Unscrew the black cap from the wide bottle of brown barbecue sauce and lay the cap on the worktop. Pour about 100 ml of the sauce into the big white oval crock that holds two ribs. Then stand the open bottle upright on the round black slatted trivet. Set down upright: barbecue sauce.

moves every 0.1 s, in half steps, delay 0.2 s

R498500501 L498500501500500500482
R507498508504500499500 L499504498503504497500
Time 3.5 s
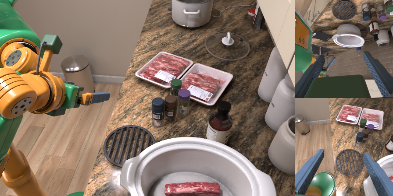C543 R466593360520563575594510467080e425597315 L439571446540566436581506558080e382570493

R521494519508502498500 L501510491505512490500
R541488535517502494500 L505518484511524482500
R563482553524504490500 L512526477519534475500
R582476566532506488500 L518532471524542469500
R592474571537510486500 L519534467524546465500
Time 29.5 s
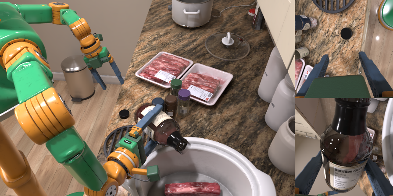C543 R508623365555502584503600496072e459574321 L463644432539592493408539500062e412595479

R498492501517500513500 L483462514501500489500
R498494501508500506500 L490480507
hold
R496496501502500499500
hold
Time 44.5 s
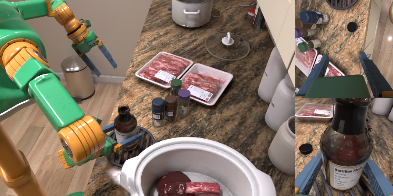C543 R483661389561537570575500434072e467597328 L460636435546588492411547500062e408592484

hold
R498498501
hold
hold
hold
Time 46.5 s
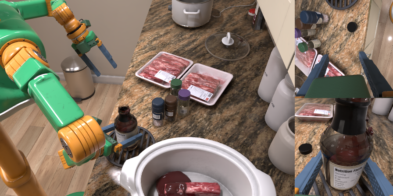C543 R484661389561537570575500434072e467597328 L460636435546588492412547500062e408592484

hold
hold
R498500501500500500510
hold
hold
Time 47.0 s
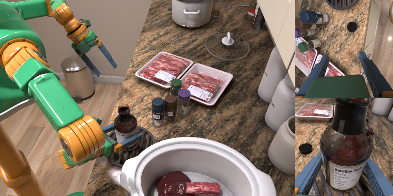C543 R484661389561537570575500434080e467597328 L460636435546588492412547500062e408592484

hold
R495498497
R489492491
R480486483
R470478472
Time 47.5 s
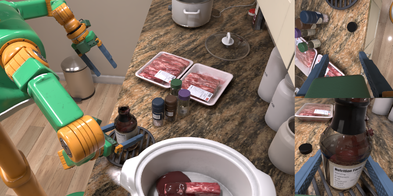C543 R483660388561537570575500434080e467596328 L460636435546588492411547500062e408592484

R463470464
R462470460
R465472463
R472478473
R482484483
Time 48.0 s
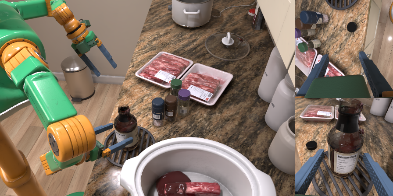C543 R475654379561538570575500434080e464590324 L460636435546588492412547500062e408592484

hold
hold
hold
hold
hold
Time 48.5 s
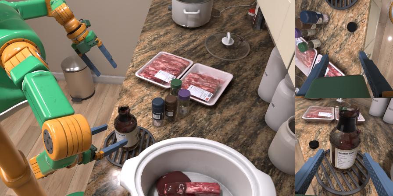C543 R473652377561537570575500434080e463589323 L460636435546588492412547500062e408592484

hold
hold
hold
hold
hold
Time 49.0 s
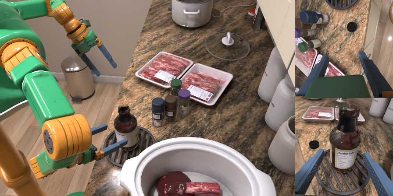C543 R473652377561537570575500434080e463589323 L460636435546588492412547500062e408592484

hold
hold
hold
hold
hold
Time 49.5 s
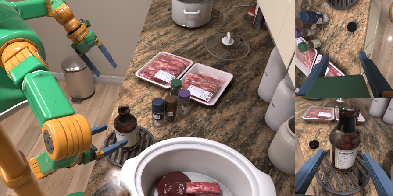C543 R473652377561537570575500434080e463589323 L460636435546588492412547500062e408592484

hold
hold
hold
hold
hold
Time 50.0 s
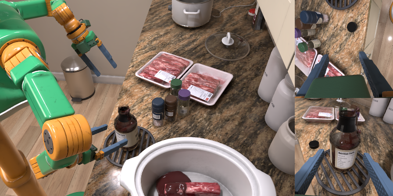C543 R473652377561537570575500434080e463589323 L460636435546588492412547500062e408592484

done
